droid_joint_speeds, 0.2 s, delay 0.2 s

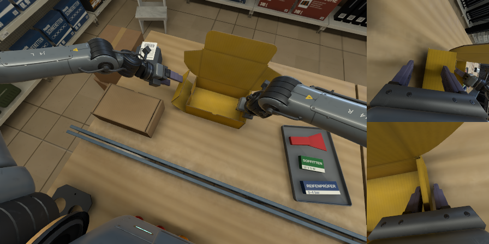R joints 107 25 -123 99 -55 -12 -19, 578 -136 887, 41 1 -91, 2 -100 0, 30. L joints 104 60 -119 107 -25 7 -31, 572 196 946, 43 -58 -69, 0 -76 64, 70. Torso joints 360. Base. Camera 213 19 1468, 34 12 -93, 34 -94 0

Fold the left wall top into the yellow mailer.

[0.02, 0.01, 0.01, 0.01, -0.01, 0.01, 0.00, 0.68, -0.02, -0.33, -0.07, 0.00, 0.10, -0.23, 0.22, 0.29, -0.009, 0.000, 0.000, 0.00]
